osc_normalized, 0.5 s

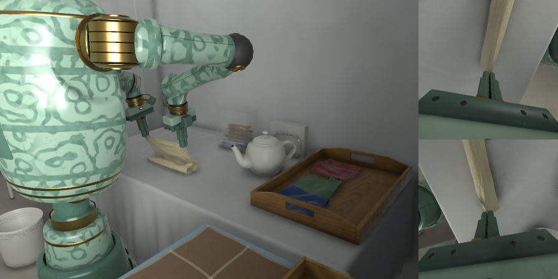R 406 -32 116, 15 8 -99, 99 0 15, 2. L 405 192 114, 16 -8 -98, -99 -1 -16, 2. Base. Camera -332 -884 495, 68 66 -31, 69 -72 -5

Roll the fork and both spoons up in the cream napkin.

[-0.170, -0.003, -0.106, 0.000, -0.108, 0.000, 0.95, -0.167, 0.001, -0.120, 0.014, -0.107, -0.006, 0.95, 0.000, 0.000, 0.000]
